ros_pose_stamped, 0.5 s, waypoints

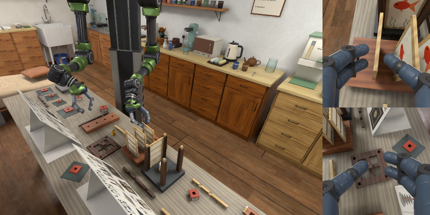R 549 -27 251, 51 51 -70, 71 -71 0, 21, tips 0 -20 145, 12 18 147, -12 19 147. L 506 273 168, 40 63 -66, 80 -60 -9, 21, tips 0 19 145, 12 -18 147, -12 -18 147. Base. Camera 1304 461 795, -84 -10 -54, -14 99 4
right_pose: {position: {x: 0.5495, y: -0.0273, z: 0.2507}, orientation: {x: -0.850, y: -0.354, z: -0.361, w: 0.147}}
right_gripper: {position: 0.0213}
right_thumb: {thumb_x: 0.0000, thumb_y: -0.0198, thumb_z: 0.1454}
right_index: {index_x: 0.0115, index_y: 0.0182, index_z: 0.1470}
right_middle: {middle_x: -0.0115, middle_y: 0.0190, middle_z: 0.1466}
left_pose: {position: {x: 0.5056, y: 0.2725, z: 0.1676}, orientation: {x: -0.824, y: -0.391, z: -0.347, w: 0.217}}
left_gripper: {position: 0.0207}
left_thumb: {thumb_x: 0.0000, thumb_y: 0.0194, thumb_z: 0.1452}
left_index: {index_x: 0.0115, index_y: -0.0184, index_z: 0.1468}
left_middle: {middle_x: -0.0115, middle_y: -0.0184, middle_z: 0.1465}
base: {forward: 0.0000, left: 0.0000, turn_left: 0.000}

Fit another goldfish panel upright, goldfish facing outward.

right_pose: {position: {x: 0.5493, y: -0.0273, z: 0.2506}, orientation: {x: -0.850, y: -0.354, z: -0.361, w: 0.147}}
right_gripper: {position: 0.0211}
right_thumb: {thumb_x: 0.0000, thumb_y: -0.0200, thumb_z: 0.1450}
right_middle: {middle_x: -0.0115, middle_y: 0.0193, middle_z: 0.1467}
left_pose: {position: {x: 0.5085, y: 0.2784, z: 0.1529}, orientation: {x: -0.826, y: -0.387, z: -0.349, w: 0.214}}
left_gripper: {position: 0.0187}
left_thumb: {thumb_x: 0.0000, thumb_y: 0.0174, thumb_z: 0.1452}
left_index: {index_x: 0.0115, index_y: -0.0154, index_z: 0.1468}
left_middle: {middle_x: -0.0115, middle_y: -0.0160, middle_z: 0.1465}
base: {forward: 0.0000, left: -0.0004, turn_left: 0.000}
